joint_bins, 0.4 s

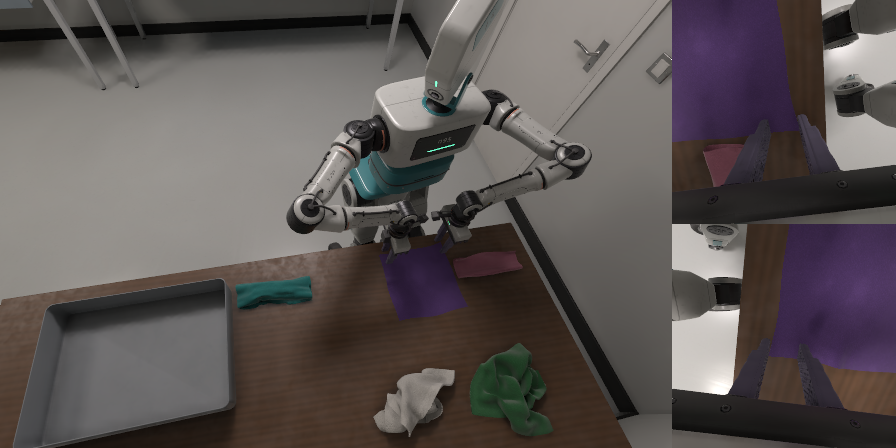R joints 93 53 -111 136 75 -76 4, 307 -193 831, 3 -1 -100, 99 -15 4, 39. L joints 99 13 -113 114 88 -67 2, 337 13 831, 3 -1 -100, -99 14 -3, 39. Torso joints 341. Base. Camera 688 -613 1888, -46 24 -86, 37 93 6

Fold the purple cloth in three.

118 125 122 122 115 135 128 78 121 124 120 122 120 135 129 78 131 128 128 128
